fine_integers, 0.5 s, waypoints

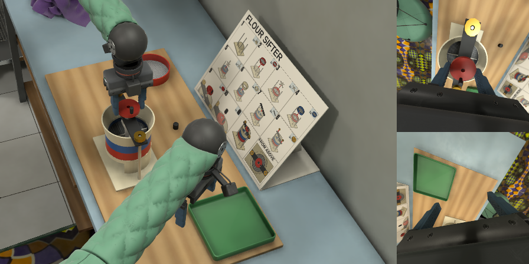R 859 -54 216, -1 0 -100, -55 -84 0, 110. L 689 238 212, 0 0 -100, 91 40 0, 57. Base. Camera 779 -906 1369, 5 68 -73, 100 0 7
85859,-5365,21598,30107,-8946,-106,11000,68879,23799,21250,17135,26319,38,5678,0,0,0

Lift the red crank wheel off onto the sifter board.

85837,-5311,21645,30144,-8888,-86,11000,75028,31047,20477,17100,26278,-29,4678,-44,32,-5
